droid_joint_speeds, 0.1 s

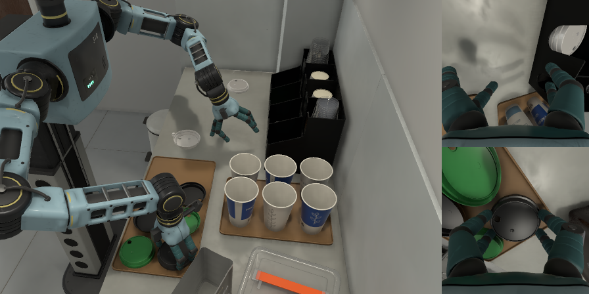R joints 65 76 -88 111 -104 72 -103, 403 -345 32, 0 0 -100, 76 -65 0, 71, tips 19 -43 131, 19 43 131, -19 43 131, -19 -44 131. L joints 64 35 -81 105 -136 80 76, 519 96 77, 43 0 -91, 90 8 42, 112, tips 19 56 132, 19 -92 115, -19 -40 131, -19 63 131. Torso joints 806. Base. Camera 590 -845 855, -10 74 -67, 99 13 0

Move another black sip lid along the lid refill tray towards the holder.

[0.25, 0.16, 0.25, 0.22, 0.26, 0.43, -0.02, 0.50, 0.000, 0.000, 0.000, 0.000, 0.000, 0.000, 0.000, 0.000, 0.000, 0.000, 0.000, 0.000, 0.00, 0.00, 0.00, 0.00, 0.00, 0.00, 0.00, 0.00, 0.000, 0.000, 0.000, 0.000, 0.000, 0.000, 0.000, 0.000, 0.000, 0.000, 0.000, 0.000, 0.000, 0.000, 0.000, 0.00]
